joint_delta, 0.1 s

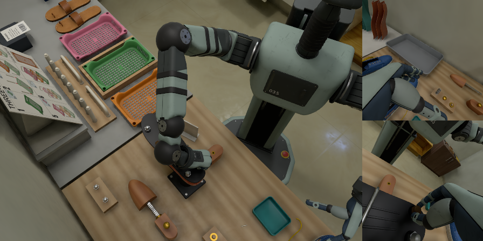R joints 136 27 28 92 16 -70 -131, 453 -167 189, 1 0 -100, -60 80 -1, 5, tips 12 27 104, 13 51 105, 6 37 53, -9 36 47. L joints 145 50 65 111 57 -8 36, 530 156 355, 24 -75 -61, -78 -53 33, 81, tips 13 10 103, 18 -89 104, 3 -89 105, -11 -90 102. Torso joints 675. Base. Camera 775 -75 1093, -43 -21 -88, -43 90 0

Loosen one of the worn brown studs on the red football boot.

R493362412437420372317495t501512496i502485495m500500500r500500500 L501500500500500499500500 B500500500
